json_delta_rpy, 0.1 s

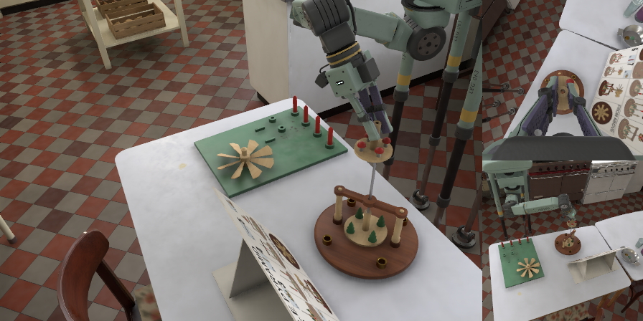R 686 337 331, -17 49 -86, 94 35 1, 15. Base. Camera 1193 845 846, -30 -71 -64, -89 46 -9

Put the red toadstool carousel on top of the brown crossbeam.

{"arm": {"position": {"x": 0.2, "y": 0.7, "z": -2.4}, "grip": 0.06}}
